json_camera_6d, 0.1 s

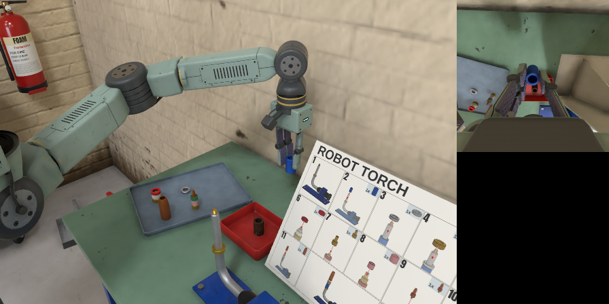R 152 16 952, 8 85 52, 64 36 -68, 23. Base. Camera 673, -7 -86 -51
{"arm": {"position": [0.152, 0.016, 0.952], "rotation": [0.768, -0.383, 0.514, 0.636, 0.359, -0.683], "gripper": 0.023}, "base": [0.000, 0.000, 0.000]}

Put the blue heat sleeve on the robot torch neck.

{"arm": {"position": [0.112, 0.001, 0.915], "rotation": [0.769, -0.372, 0.520, 0.636, 0.358, -0.684], "gripper": 0.013}, "base": [0.000, 0.000, 0.000]}
